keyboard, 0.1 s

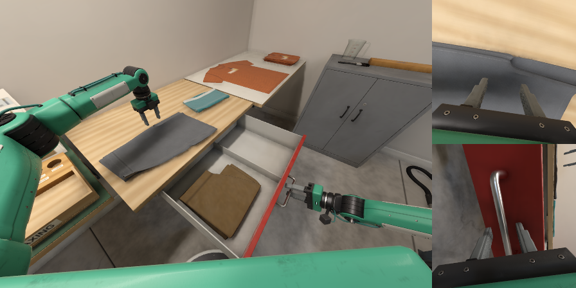R 324 601 303, -73 42 54, -34 -91 25, 44. L -320 431 595, 0 100 1, 57 0 82, 60. Base. Camera 661, 0 71 70, 100 0 0

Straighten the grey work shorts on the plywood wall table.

-
